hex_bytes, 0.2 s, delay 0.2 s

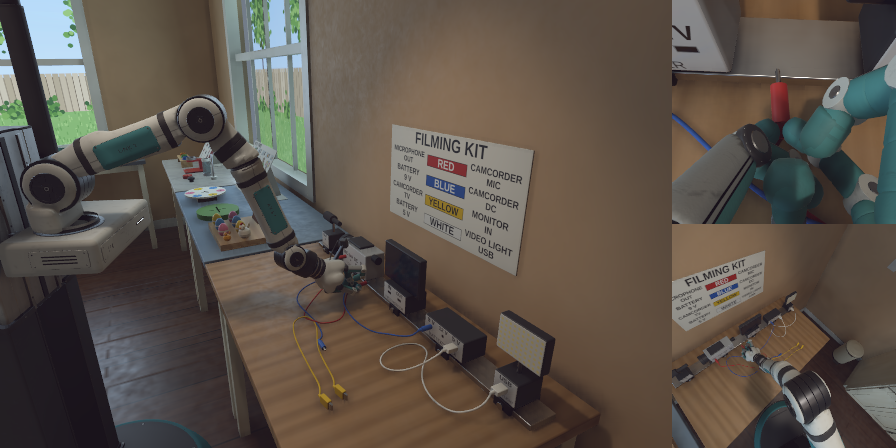R 51 605 1110, 72 57 39, -13 66 -74, 21, tips 0 24 109, 26 -8 108, 6 3 141, 16 -19 81, -9 -5 142. Base. Camera 649, -1 34 94, 100 2 0

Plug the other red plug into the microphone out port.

6C974376C84F79579BDAF800800800800800800800800800800800800800800800800800800
